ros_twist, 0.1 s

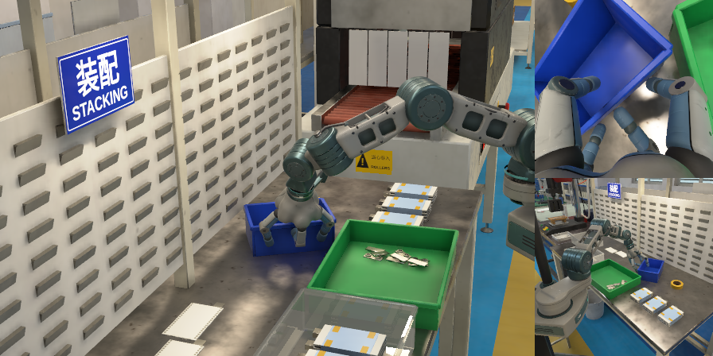R 422 578 48, 43 -11 -90, -87 23 -44, 37, tips 0 -63 158, 61 0 157, 0 -8 137, -61 0 157. Camera -1061 1269 798, 87 -36 -34, -40 -92 -3

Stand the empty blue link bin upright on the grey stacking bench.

twist: {linear: {x: -0.011, y: 0.001, z: 0.202}, angular: {x: 0.00, y: 0.00, z: 0.00}}
gripper: {position: 0.148}
thumb: {thumb_x: 0.000, thumb_y: -0.086, thumb_z: 0.006}
index: {index_x: 0.081, index_y: 0.000, index_z: 0.006}
middle: {middle_x: 0.000, middle_y: 0.164, middle_z: 0.007}
ring: {ring_x: -0.085, ring_y: 0.000, ring_z: 0.006}
